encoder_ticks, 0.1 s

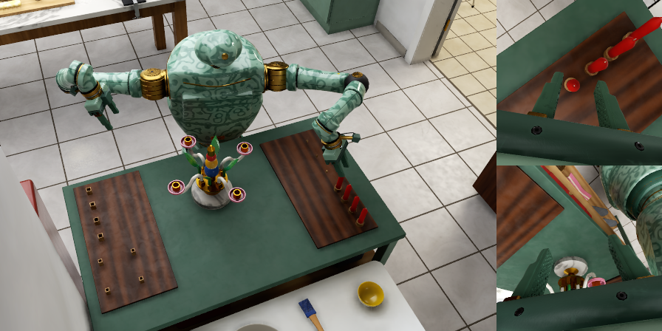R joints 119 100 -55 123 -110 152 82, 299 -391 241, 8 33 -94, -97 25 0, 70. L joints 131 67 -102 113 -150 124 53, 538 422 140, 27 40 -87, 82 -57 0, 40. Torso joints 177. Base. Camera 1566 -136 1509, -61 12 -78, 14 99 4
3402,3186,1422,3446,799,3772,2978,70,3535,2815,882,3329,337,3464,2648,40,177,0,0,2048

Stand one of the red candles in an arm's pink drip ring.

3401,3186,1422,3446,799,3772,2978,70,3509,2820,881,3332,326,3441,2673,40,177,0,0,2048
